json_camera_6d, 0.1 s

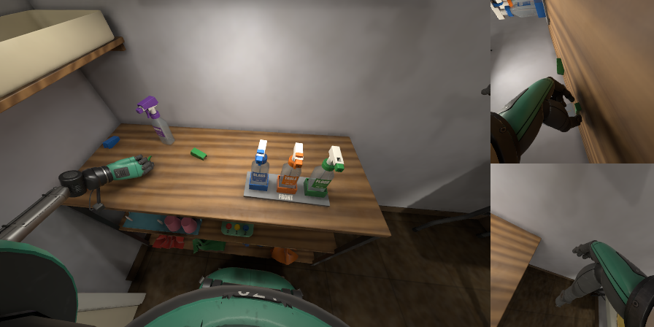R 545 -124 336, 1 62 78, 28 -75 60, 96, tips 15 -12 123, 21 106 124, 4 106 125, -13 107 122, -28 104 102. L -414 4 677, -5 -33 94, -100 7 -3, 19, tips 15 -23 125, 15 -71 125, 7 -44 74, -10 -40 66, -21 -39 59. Base. Camera 544, -1 -62 -78
{"right": {"position": [0.545, -0.124, 0.336], "rotation": [-0.961, -0.210, 0.181, 0.277, -0.753, 0.597], "gripper": 0.096, "thumb": [0.015, -0.012, 0.123], "index": [0.021, 0.106, 0.124], "middle": [0.004, 0.106, 0.125], "ring": [-0.013, 0.107, 0.122], "little": [-0.028, 0.104, 0.102]}, "left": {"position": [-0.414, 0.004, 0.677], "rotation": [0.053, 0.942, 0.331, -0.997, 0.066, -0.029], "gripper": 0.019, "thumb": [0.015, -0.023, 0.125], "index": [0.015, -0.071, 0.125], "middle": [0.007, -0.044, 0.074], "ring": [-0.010, -0.040, 0.066], "little": [-0.021, -0.039, 0.059]}, "base": [0.000, 0.000, 0.000]}

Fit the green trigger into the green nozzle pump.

{"right": {"position": [0.545, -0.123, 0.336], "rotation": [-0.961, -0.210, 0.181, 0.277, -0.753, 0.597], "gripper": 0.096, "thumb": [0.015, -0.012, 0.123], "index": [0.021, 0.106, 0.124], "middle": [0.004, 0.106, 0.125], "ring": [-0.013, 0.107, 0.122], "little": [-0.028, 0.104, 0.102]}, "left": {"position": [-0.413, 0.008, 0.681], "rotation": [0.053, 0.942, 0.331, -0.997, 0.067, -0.031], "gripper": 0.019, "thumb": [0.015, -0.023, 0.125], "index": [0.015, -0.071, 0.125], "middle": [0.006, -0.044, 0.074], "ring": [-0.010, -0.041, 0.065], "little": [-0.021, -0.040, 0.058]}, "base": [0.000, 0.000, 0.000]}
